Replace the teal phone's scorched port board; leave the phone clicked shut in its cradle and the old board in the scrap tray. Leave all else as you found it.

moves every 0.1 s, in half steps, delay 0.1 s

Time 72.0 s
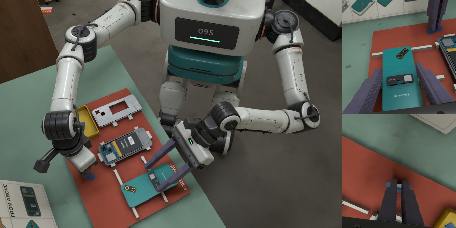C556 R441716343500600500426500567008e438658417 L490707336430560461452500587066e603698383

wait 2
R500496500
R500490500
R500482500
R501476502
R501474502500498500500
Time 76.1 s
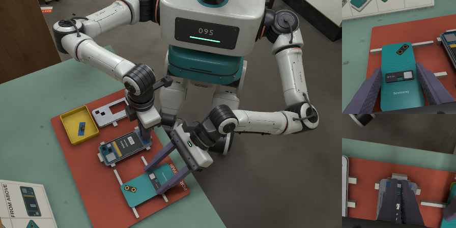C556 R483712373500600500549500413007e429657424 L490711336431560461451500587066e603700383

R500516500 L500498500500500500460
R500518500 L499500498
L499502498500500500460
L499502498500500500490
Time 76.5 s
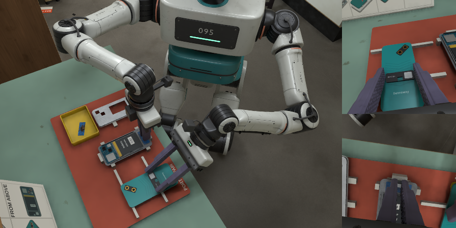C556 R483712373500600499549499413007e429657424 L490710336431560460451500587055e603699383

L499502498502500499490
L499502498502500499490
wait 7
L499502496
hold
hold
L499504498
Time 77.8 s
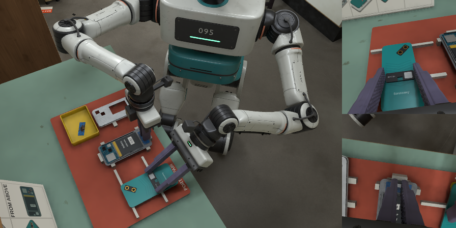C556 R483712373500600499549499413007e429657424 L490710335431560461451500587055e603699383

hold
hold
R500514500
R500508500
R500506500
R500504500500498500514
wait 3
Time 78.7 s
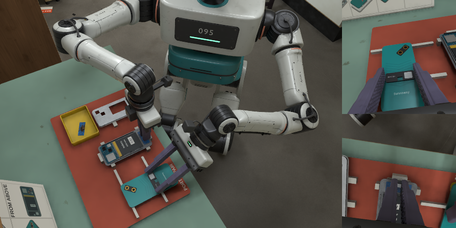C556 R483712373500600499550500413007e429657424 L490710335430560461451500587055e603699383

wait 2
R498502501
R498496501
R498488501
R499478498
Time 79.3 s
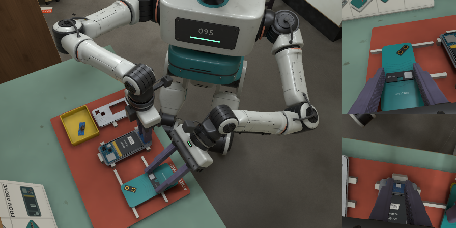C556 R483712373500600500550500413021e429657424 L490710335430560461451500587055e603699383

R499476498500502500500
R493482498500512500500
R484488495500524500540
R470490491500544500540
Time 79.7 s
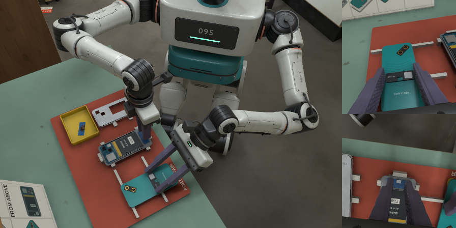C556 R483707373500600499546500411021e429655424 L490710335430560461451500587055e603699383

R461490490500564500540
R463492489500578500540
R470494491500586500540e493486511
R476496491500590500540e495486510
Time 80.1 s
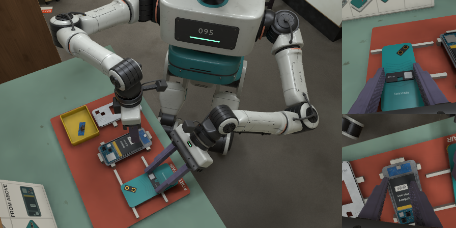C556 R475705371500600500503500400051e427654426 L490710335431560461451500587055e603699383

R480498492500590500530e496490508
R483500493500590500500
R485500492500590500500
R487500492500588500500 L500500500
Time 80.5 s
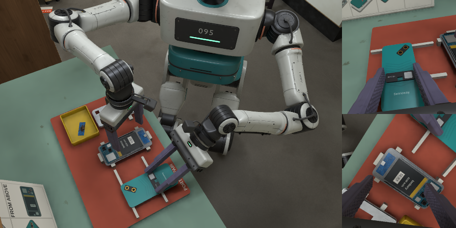C556 R471704369500600500439500421100e426651428 L490710335430560461451500587055e603699383

R491502491500588500500 L500494500
R493502492498590501500 L499486498
R496502493498590501500 L500480500
R497502492500590500500e504488501 L497482511
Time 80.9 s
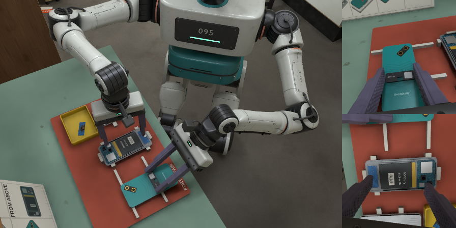C556 R468705368500600500403500477100e426650428 L490709335431561461451500587055e602699383

R497504492500590500500e506486500 L494484525
R499504492500590500500 L485490551
R497504492500588500500 L480494578
R498504494500582500500 L475498595
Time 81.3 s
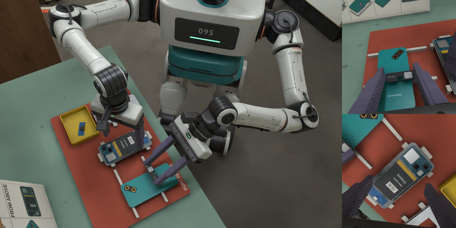C556 R468705366500600500410500544100e427648428 L489706341431560461451500587055e601698382

R500502494500572500500 L473500602500502500500
R500502494500552500500 L471502602
R499502498500532500500 L477504588
R500500500498516501500 L483510563
